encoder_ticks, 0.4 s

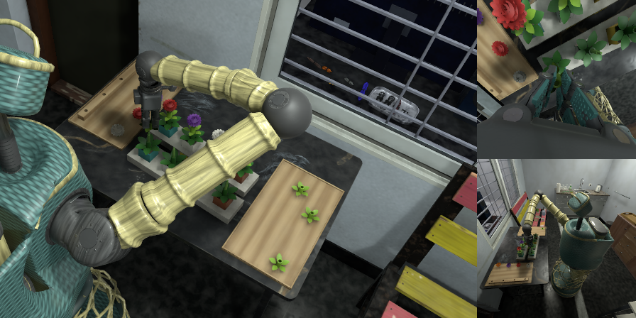R joints 129 32 61 128 114 67 -51, 533 -34 202, 1 0 -100, -73 -68 0, 12. Torso joints 532. Base. Camera -382 -664 1428, 60 20 -77, 48 -86 15
3521,2415,2741,3500,3343,2811,1464,12,532,0,0,2048

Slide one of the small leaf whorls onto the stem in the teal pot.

3508,2408,2732,3503,3326,2795,1470,7,532,0,0,2048
